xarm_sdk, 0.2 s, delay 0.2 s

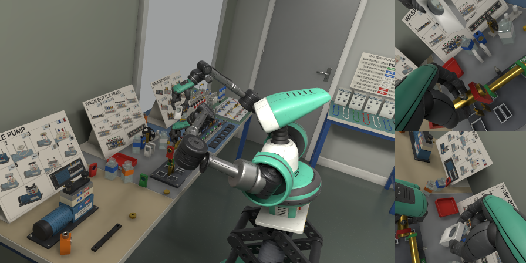R 584 -61 320, 0 0 -100, 67 74 0, 17, tips 15 25 124, 16 68 125, 6 45 63, -10 43 56, -22 41 51. L 520 13 186, 0 0 -100, -100 5 0, 18, tips 15 -29 124, 23 -63 125, 6 -63 125, -10 -43 56, -22 -42 51. Base. Camera -19 1264 882, 31 -85 -42, -90 -41 17
right.set_servo_cartesian([583.9, -60.8, 319.9, 180.0, 0.1, 138.2])
right.set_gripper_position(147)
right.move_thumb(15.4, 24.7, 123.9)
right.move_index(15.8, 67.8, 125.2)
right.move_middle(6.4, 44.8, 63.0)
right.move_ring(-10.1, 43.5, 55.8)
right.move_little(-21.6, 41.5, 50.9)
left.set_servo_cartesian([520.1, 13.1, 186.0, -179.9, 0.3, -92.9])
left.set_gripper_position(164)
left.move_thumb(14.6, -29.2, 124.2)
left.move_index(23.3, -62.5, 125.3)
left.move_middle(5.7, -62.8, 125.1)
left.move_ring(-10.2, -42.7, 55.7)
left.move_little(-21.9, -42.0, 51.2)
base.move(0.0, 0.0, 0.0)

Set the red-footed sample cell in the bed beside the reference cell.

right.set_servo_cartesian([583.8, -59.5, 320.0, 180.1, 0.2, 138.1])
right.set_gripper_position(13)
right.move_thumb(17.2, 43.7, 118.2)
right.move_index(18.2, 48.8, 119.1)
right.move_middle(6.4, 44.8, 62.9)
right.move_ring(-10.2, 43.7, 55.6)
right.move_little(-21.2, 41.5, 50.9)
left.set_servo_cartesian([506.4, -83.9, 133.0, -179.8, 0.1, -89.5])
left.set_gripper_position(34)
left.move_thumb(16.6, -50.9, 117.0)
left.move_index(21.8, -52.0, 121.4)
left.move_middle(5.5, -53.4, 120.9)
left.move_ring(-10.3, -42.9, 55.3)
left.move_little(-21.2, -41.1, 52.0)
